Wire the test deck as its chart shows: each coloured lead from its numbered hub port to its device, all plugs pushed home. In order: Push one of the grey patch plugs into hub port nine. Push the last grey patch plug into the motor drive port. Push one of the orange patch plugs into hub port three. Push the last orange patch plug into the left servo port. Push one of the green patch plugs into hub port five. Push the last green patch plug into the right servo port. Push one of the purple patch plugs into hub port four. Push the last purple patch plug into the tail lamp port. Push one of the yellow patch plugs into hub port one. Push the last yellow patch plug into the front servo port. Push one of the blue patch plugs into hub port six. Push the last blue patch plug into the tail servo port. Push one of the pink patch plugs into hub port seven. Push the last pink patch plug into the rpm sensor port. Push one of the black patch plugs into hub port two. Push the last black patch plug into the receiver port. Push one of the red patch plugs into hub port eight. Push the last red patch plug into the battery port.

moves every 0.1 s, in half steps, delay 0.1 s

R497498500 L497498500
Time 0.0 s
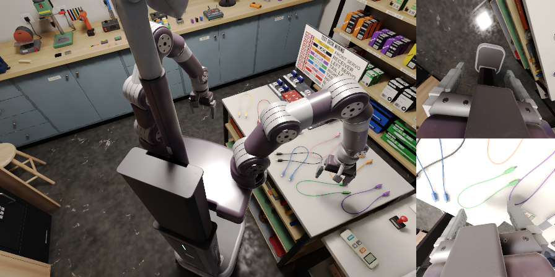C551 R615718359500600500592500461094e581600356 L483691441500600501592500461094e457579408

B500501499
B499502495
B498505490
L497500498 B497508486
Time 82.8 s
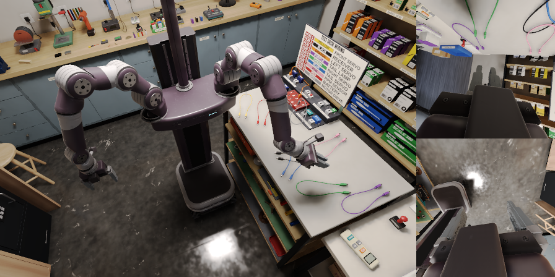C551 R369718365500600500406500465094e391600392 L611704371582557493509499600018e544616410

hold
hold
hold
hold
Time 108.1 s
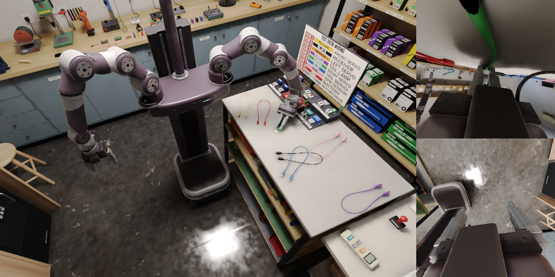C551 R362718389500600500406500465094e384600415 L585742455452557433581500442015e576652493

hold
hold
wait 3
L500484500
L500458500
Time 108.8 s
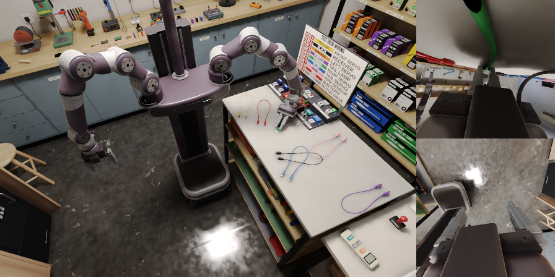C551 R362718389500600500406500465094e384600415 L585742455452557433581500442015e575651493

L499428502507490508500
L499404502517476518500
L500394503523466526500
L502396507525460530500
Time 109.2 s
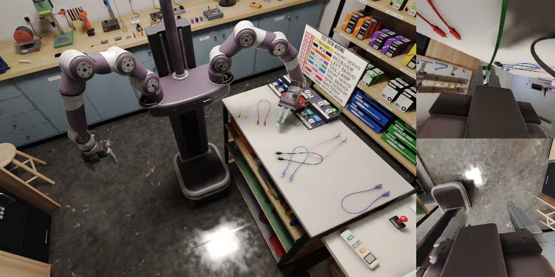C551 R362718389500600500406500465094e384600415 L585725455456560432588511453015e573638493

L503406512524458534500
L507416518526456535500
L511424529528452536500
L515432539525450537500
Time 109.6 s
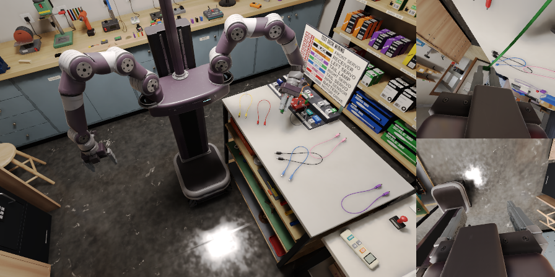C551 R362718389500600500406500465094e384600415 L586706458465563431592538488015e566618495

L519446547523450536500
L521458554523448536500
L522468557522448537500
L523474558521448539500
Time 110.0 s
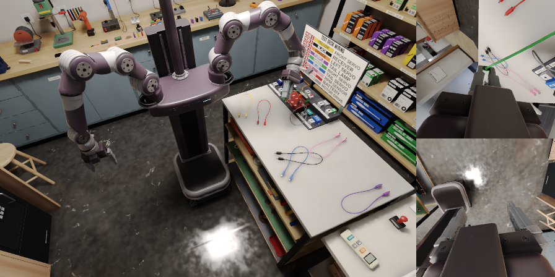C551 R362718389500600500406500465094e384600415 L589695469475567430574560530015e560607501

L523482558519448537500
L522486560518446536500
L522490560518444536500
L525492560518444536500
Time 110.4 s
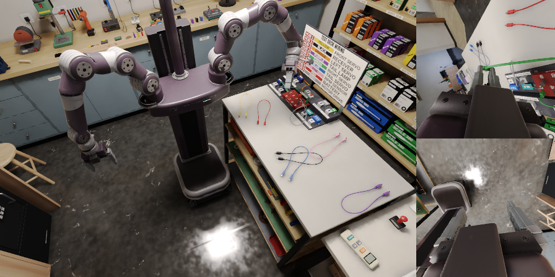C551 R362718389500600500406500465094e384600415 L594691482485570430537570561015e557604507

L523494558515444537500
L522496560512442537500
L523498558512444534500
L525500560510442536500
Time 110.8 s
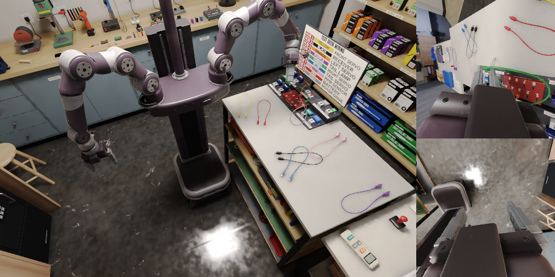C551 R362718389500600500406500465094e384600415 L599690495495573432487567573015e556602513

L525500560509442535500
L522500560507442533500
L524502561504442534500
L525504562503442532500
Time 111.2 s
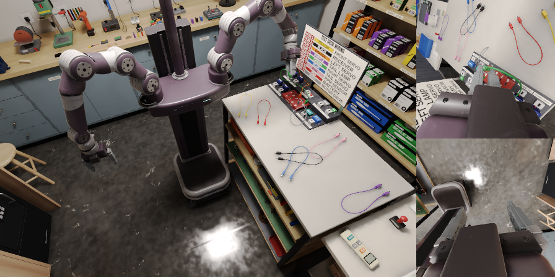C551 R362718389500600500406500465094e384600415 L603690508505576435441555560015e555603519

L527506564503440532500
L528508565503442532500
L529512568501442531500
L532516570500440530500
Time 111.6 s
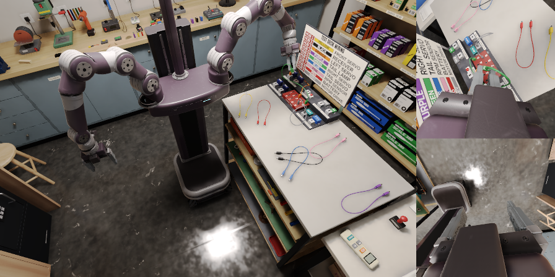C551 R362718389500600500406500465094e384600415 L609692522513579440411536527015e556605525

L536524571498440529500
L540534569498442526500
L542552560497446523500
L544574551496450522500
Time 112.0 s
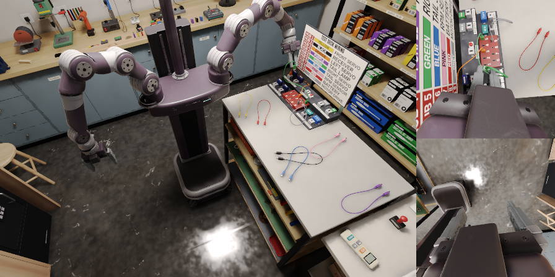C551 R362717389500600500406500465094e384600415 L617698538522581445403516484015e559613533

L542586537496462515500
L539586522500480507500
L530572510
L519550505501498498500
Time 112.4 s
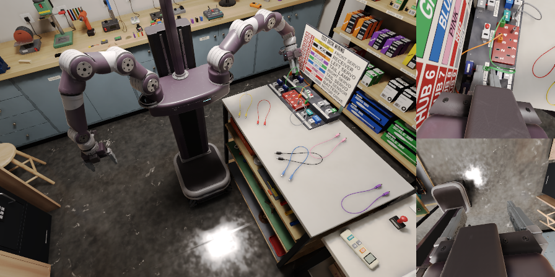C551 R362717389500600500406500465094e384600415 L625715545525582448407505463015e565629538

L508524499
L501508498
hold
hold
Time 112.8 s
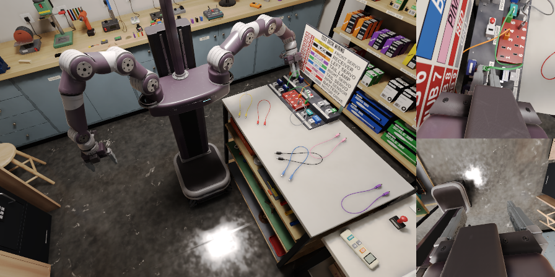C551 R362717389500600500406500465094e384600415 L627721546526582448408506462015e567637539

hold
hold
hold
L500498497
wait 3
L500502503501500498500
L502506507502500497500
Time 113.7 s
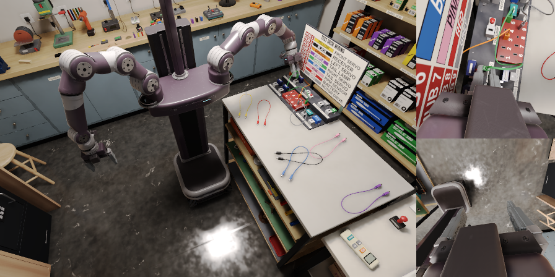C551 R362717389500600500406500465094e384600415 L627721546526582449408506462015e567637539

L502514507502498497500
L502520504
L500522500
L500522500
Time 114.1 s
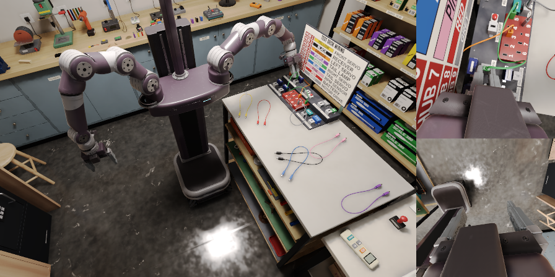C551 R362717389500600500406500465094e384600415 L627724547528582450408508462015e567639540

L498524499500500500500
hold
L500516500
L500516500
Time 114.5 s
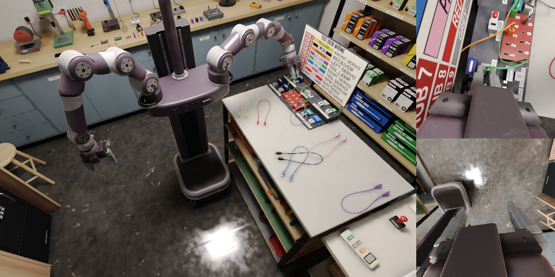C551 R361718389500600500406500465094e384600415 L627726547529581449408509462015e567642540

L500516500
L500516500
L500518500
hold
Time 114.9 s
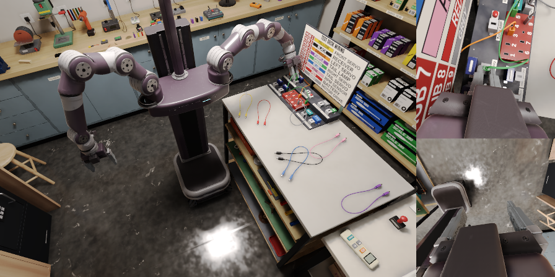C551 R361718389500600500406500465094e384600415 L627726547529581448408508462015e567643540

L500520500
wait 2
L500518500
L500506500
L500496500
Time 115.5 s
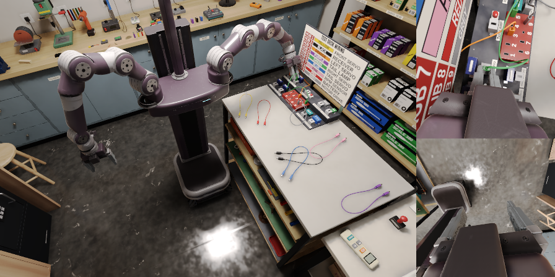C551 R361718389500600500406500465094e384600415 L627726547529580448408509462015e567643541

hold
L500500500
hold
hold
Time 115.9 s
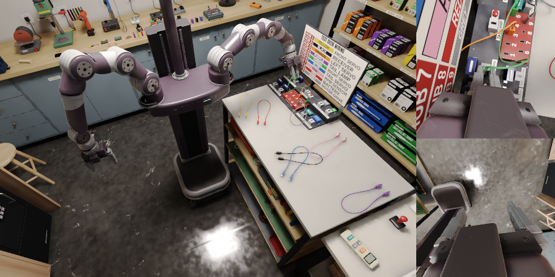C551 R362717389500600500406500465094e384600415 L627726547528582449408508462015e567641540

hold
L499500502500500500510
hold
hold
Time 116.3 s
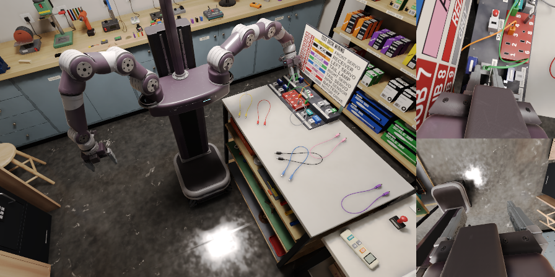C551 R362717389500600500406500465094e384600415 L627726547528581449408508462025e567641540

L501498498
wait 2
L499492502
L492472507
L483446515
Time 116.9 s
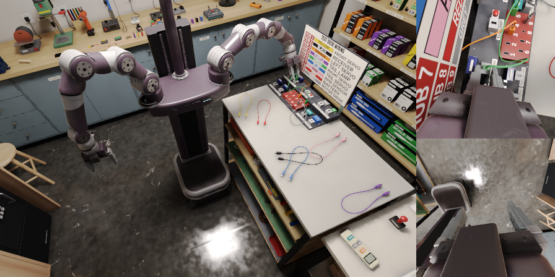C551 R362717389500600500406500465094e384600415 L627725547528582449408508462025e567641540

L472414516
L466390514
L462380503
L454384487
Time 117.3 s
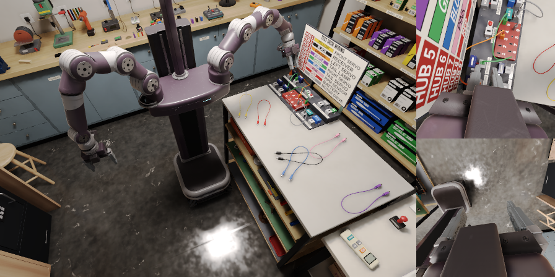C551 R362717389500600500406500465094e384600415 L621706551529582450408509461025e562627540

L438402470
L431426449496498499500
L451460419484488498500
L478490394471478498500
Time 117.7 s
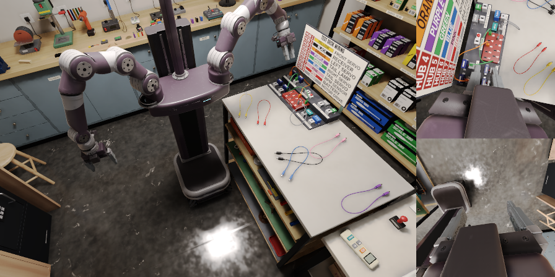C551 R362717389500600500406500465094e384600415 L609688542532580449409509459025e551605534

L496504394460470497500
L505508402451464498500
L509508413446460501500
L508508421444460504500
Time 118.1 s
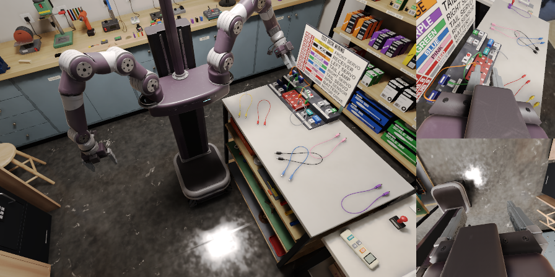C551 R362717389500600500406500465094e384600415 L609689520547562437422495437025e548601528

L506506426444462507500
L507506429441462510500
L509508433440464512500
L509508436439464516500
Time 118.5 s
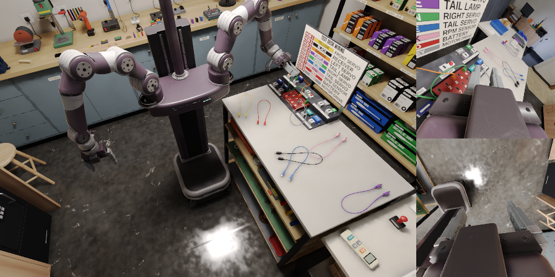C551 R362718389500600500406500465094e384600415 L611690505563536432443462427025e551606527

L508508441438466518500
L507508442440468519500
L507508442440468522500
L506508444439470524500
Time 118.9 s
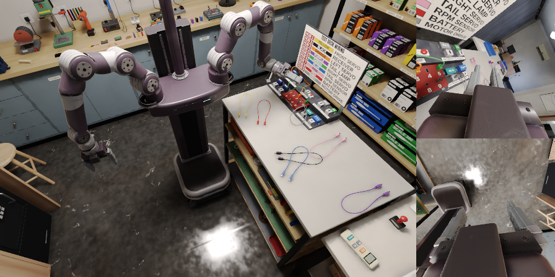C551 R362717389500600500406500465094e384600415 L613692494575518436464430438025e558615523

L506510446439470524500
L508510448440472525500
L506510446442472526500
L506508446444472527500
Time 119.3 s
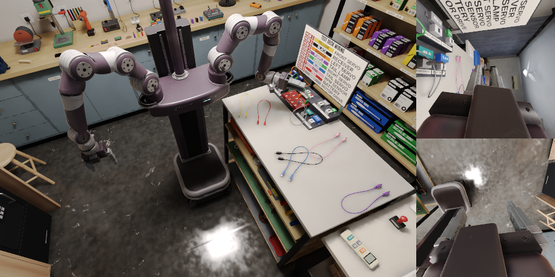C551 R362718389500600500406500465094e384600415 L616693481587505450492403476025e566622512

L505508448442474529500
L505508451444474527500
L508508451446472527500
L506508449448472528500
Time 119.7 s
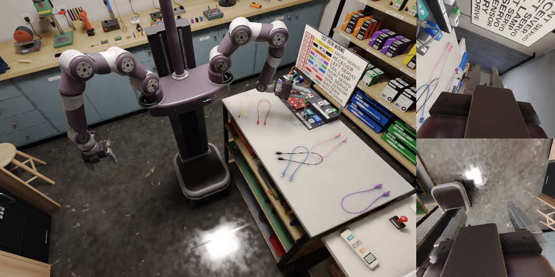C551 R362718389500600500406500465094e384600415 L618695469594506466513403518025e570625491

L506508449448472528500
L508508448447472530500
L508508443447470530500
L508510441446466531500
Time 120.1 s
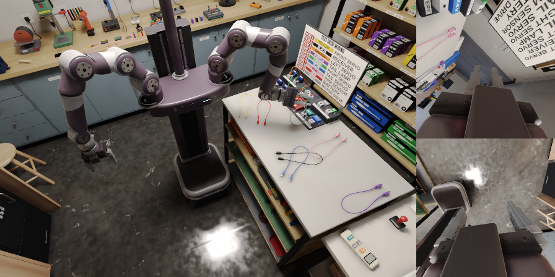C551 R362718389500600500406500465094e384600415 L620697458597515481524422558025e566621470

L509510439446466531500
L509510436448466531500
L509510433451464531500
L509512429453462532500
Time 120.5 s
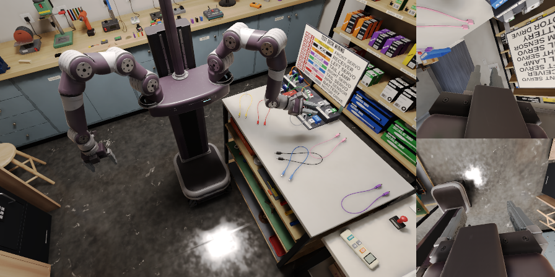C551 R362718389500600500406500465094e384600415 L622700444595532496518456588025e557615455

L510512425456462531500
L510512422461464528500
L509512426467470523500
L507510435474478518500
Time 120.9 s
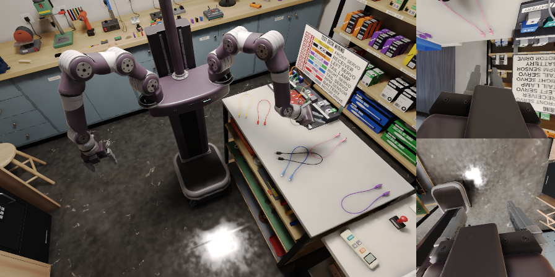C551 R362718389500600500406500465094e384600415 L625702427586551508498489599025e552612446

L505506454483486512500
L505502471491492508500
L503500490496496502500
hold
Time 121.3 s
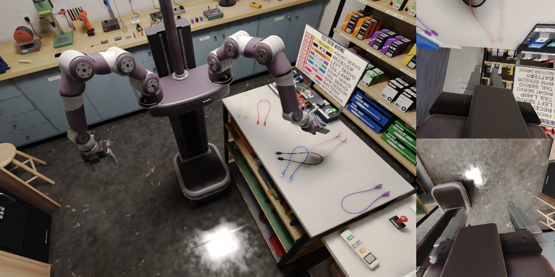C551 R362718389500600500406500465094e384600415 L626704418580559510488500599025e552614442

L500498503500500500500
hold
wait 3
L499500504
L501500506
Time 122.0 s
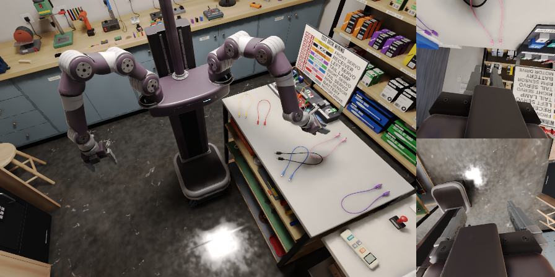C551 R362718389500600500406500465094e384600415 L626704418580559510488500599025e552615441

L501498506
hold
hold
hold
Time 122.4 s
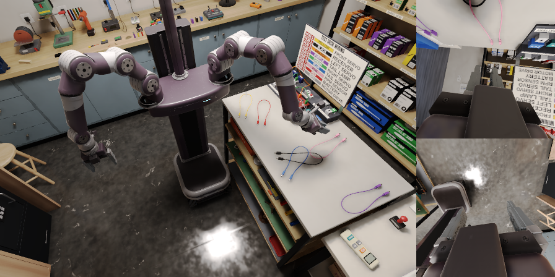C551 R362718389500600500406500465094e384600415 L626704418580559510488500599025e552614442

B503500500
B512500500
B525500500
B537500500
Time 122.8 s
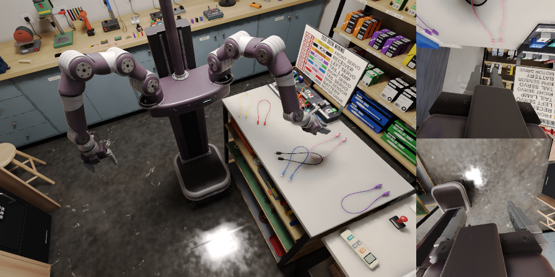C551 R362717387500600499406500465094e384600413 L627703416581558510488500599025e553615440

B546500500
B553500500
B559500500
B561500500
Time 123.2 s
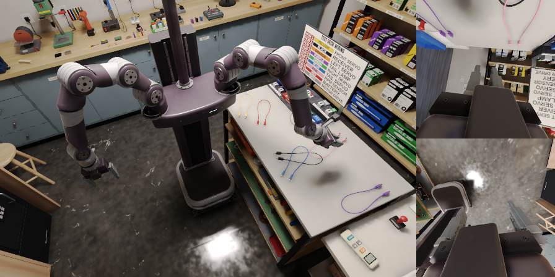C551 R370718366500600500406500465094e391600396 L635704396580559510488500599025e560615422

B561500501
B559499501
B553499500
B545500500
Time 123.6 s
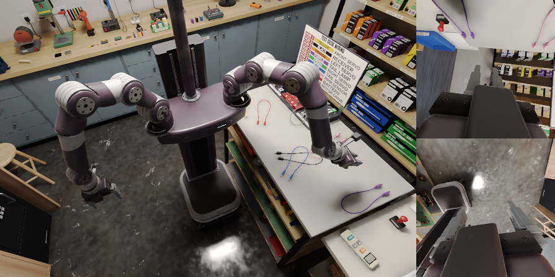C551 R380718341500600500406500465094e401600371 L645704371580559510488499599025e569615398

B536500500
B524500500
B512500500
hold
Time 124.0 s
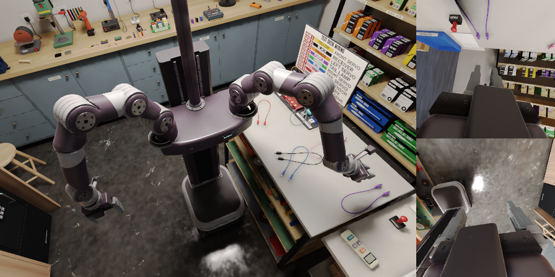C551 R385718329500600500406500465094e406600357 L649704359580559510488499599025e574614383

hold
hold
hold
hold
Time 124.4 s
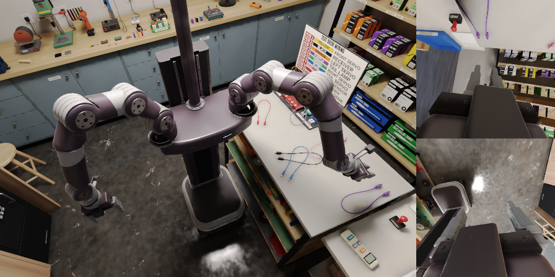C551 R384718329500600500406500465094e406600356 L649704359580559510488500599025e575614382

hold
hold
hold
hold
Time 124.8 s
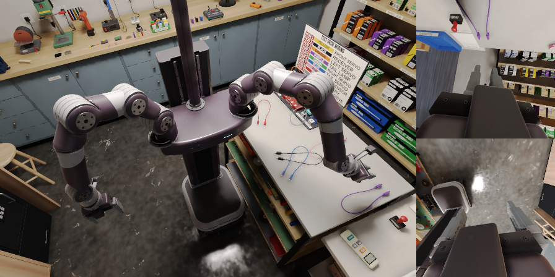C551 R384718329500600500406500465094e406600356 L649704359580559510488500599025e575615382

L520514503500500500521
L545532504500500497500
L568552507
L585566508499500494500
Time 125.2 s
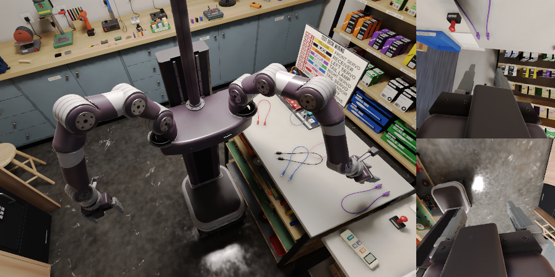C551 R384718329500600500406500465094e406600356 L656708359581558511487500599046e578619382

L591574510500500493500
L587576509499500492500
L567574509
L548568507499500494500
